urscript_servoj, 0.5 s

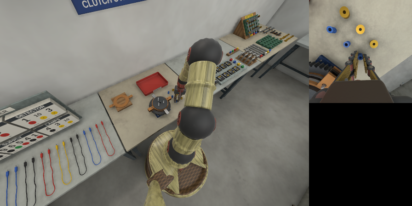R joints 44 13 40 98 1 29 -2, 386 -341 31, 0 0 -100, -68 -74 0, 16. Torso joints 253. Camera 32 150 880, 44 -29 -85, -55 -83 0
servoj([0.7691, 0.2329, 0.6919, 1.7159, 0.0116, 0.4996, -0.0383])
rq_move(224)
set_torso([0.253])

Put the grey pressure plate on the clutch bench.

servoj([0.7677, 0.2336, 0.6949, 1.7181, 0.0042, 0.4941, -0.0305])
rq_move(198)
